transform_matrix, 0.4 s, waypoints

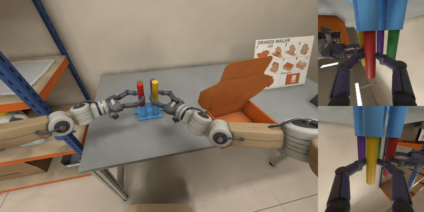R 559 13 926, 76 65 -7, -65 76 0, 20, tips 0 -17 145, 0 19 146. L 548 85 926, 53 -84 -7, 84 54 0, 20, tips 0 17 145, 0 -20 146. Base. Head 0 45. Camera 111 1 1299, 71 0 -71, 0 -100 0
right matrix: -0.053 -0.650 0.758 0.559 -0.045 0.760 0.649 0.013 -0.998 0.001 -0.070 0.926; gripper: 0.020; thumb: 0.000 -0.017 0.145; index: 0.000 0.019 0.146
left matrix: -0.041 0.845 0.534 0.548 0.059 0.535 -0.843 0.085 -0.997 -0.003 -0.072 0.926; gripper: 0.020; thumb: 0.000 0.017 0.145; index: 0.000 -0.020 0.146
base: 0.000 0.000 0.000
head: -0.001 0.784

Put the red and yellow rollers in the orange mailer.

right matrix: -0.077 -0.744 0.664 0.536 -0.095 0.668 0.738 -0.008 -0.992 -0.006 -0.123 0.991; gripper: 0.005; thumb: 0.000 0.009 0.131; index: 0.000 -0.022 0.122
left matrix: -0.092 0.868 0.489 0.535 0.174 0.497 -0.850 0.109 -0.980 0.007 -0.197 0.998; gripper: 0.005; thumb: 0.000 -0.010 0.131; index: 0.000 0.020 0.123
